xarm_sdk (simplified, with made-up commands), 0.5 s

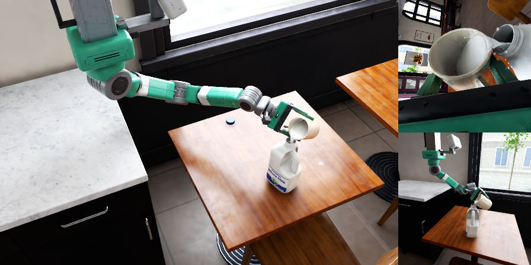R 593 -358 1014, 60 -76 -26, -53 -13 -84, 80. Base. Camera -102 -1068 1969, 26 64 -72, 92 -40 -3
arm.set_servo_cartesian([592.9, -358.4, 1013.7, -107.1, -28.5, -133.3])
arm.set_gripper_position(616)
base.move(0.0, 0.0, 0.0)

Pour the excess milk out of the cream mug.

arm.set_servo_cartesian([592.7, -358.3, 1016.2, -105.5, -26.9, -134.0])
arm.set_gripper_position(538)
base.move(-0.1, 0.0, 0.0)
